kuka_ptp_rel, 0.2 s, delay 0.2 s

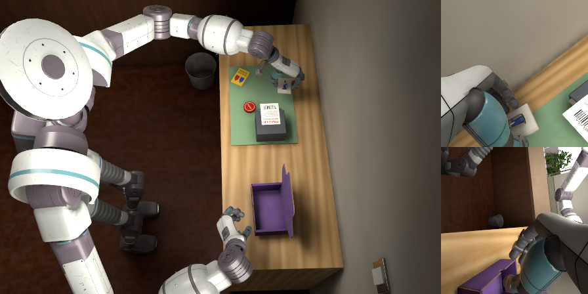R joints 32 49 -12 114 98 -79 -111, 578 -232 942, 52 39 -76, -60 80 0, 31, tips 22 33 153, 30 84 155, 6 84 154. L joints 58 52 -38 95 47 -63 22, 785 367 907, 1 0 -100, -99 12 -1, 53, tips 22 -19 153, 30 -92 155, 6 -93 154. Torso joints 503. Base. Camera 537 -596 2393, -2 42 -91, 100 -2 -3

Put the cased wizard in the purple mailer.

R: PTP_REL {A1 0.04, A2 0.03, A3 0.03, A4 0.07, A5 0.01, A6 0.00, A7 0.05}
R: GRIP(30.3)
L: PTP_REL {A1 0.98, A2 -0.67, A3 -1.91, A4 2.39, A5 2.55, A6 0.12, A7 -4.05}
L: GRIP(38.8)
